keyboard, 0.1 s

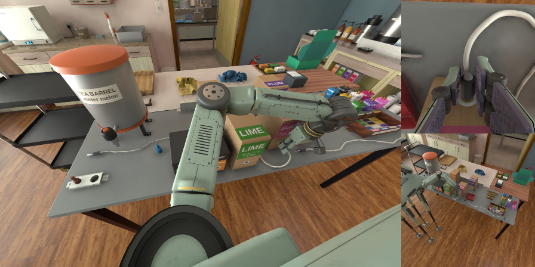R 384 483 358, -5 98 20, -97 0 -23, 17. Base. Camera 1338, 0 74 68, 100 0 0

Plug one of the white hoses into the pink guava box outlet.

> j1 x5
